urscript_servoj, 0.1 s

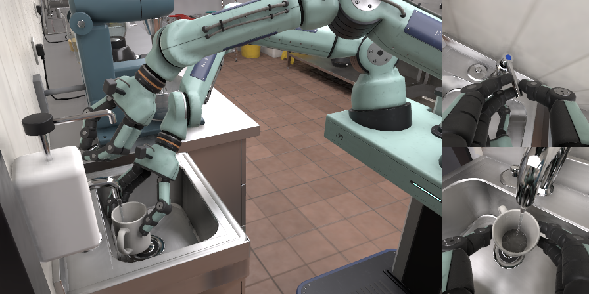R joints 29 65 47 90 81 -31 -38, 818 -103 97, 62 34 -71, 49 -87 0, 71, tips 0 -47 176, 15 46 178, -15 47 178. L joints -51 75 -55 54 20 36 127, 869 -133 275, 71 -9 -70, 32 -84 44, 6, tips 0 18 175, 15 -13 178, -15 -8 177. Torso joints 527. Camera 883 611 653, -33 -81 -48, -92 39 -3
servoj([0.5012, 1.1369, 0.8256, 1.5747, 1.4084, -0.5364, -0.6624]) # right
rq_move(137) # right
set_thumb([0.000, -0.047, 0.176]) # right
set_index([0.015, 0.046, 0.178]) # right
set_middle([-0.015, 0.047, 0.178]) # right
servoj([-0.8837, 1.3011, -0.9641, 0.9444, 0.3415, 0.6314, 2.2183]) # left
rq_move(245) # left
set_thumb([0.000, 0.018, 0.175]) # left
set_index([0.015, -0.013, 0.178]) # left
set_middle([-0.015, -0.008, 0.177]) # left
set_torso([0.527])

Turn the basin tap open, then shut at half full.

servoj([0.5024, 1.1355, 0.8259, 1.5758, 1.4090, -0.5351, -0.6637]) # right
rq_move(161) # right
set_thumb([0.000, -0.019, 0.170]) # right
set_index([0.015, 0.023, 0.174]) # right
set_middle([-0.015, 0.024, 0.174]) # right
servoj([-0.8913, 1.3765, -1.0603, 0.8465, 0.3146, 0.7230, 2.3403]) # left
rq_move(255) # left
set_thumb([0.000, 0.010, 0.173]) # left
set_index([0.015, -0.003, 0.174]) # left
set_middle([-0.015, -0.001, 0.174]) # left
